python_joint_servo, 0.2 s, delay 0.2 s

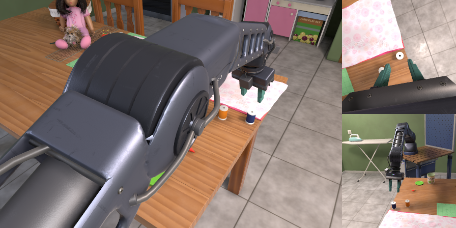R joints -48 67 5 42 -11 52 17, 852 728 128, 27 21 -94, 60 -80 0, 46. Camera 473 86 620, 14 76 -63, 98 -19 0
arm.servo_j([-0.833, 1.173, 0.086, 0.732, -0.187, 0.902, 0.295])
arm.gripper.move(0.046)

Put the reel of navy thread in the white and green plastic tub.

arm.servo_j([-0.832, 1.279, 0.087, 0.610, -0.192, 0.900, 0.266])
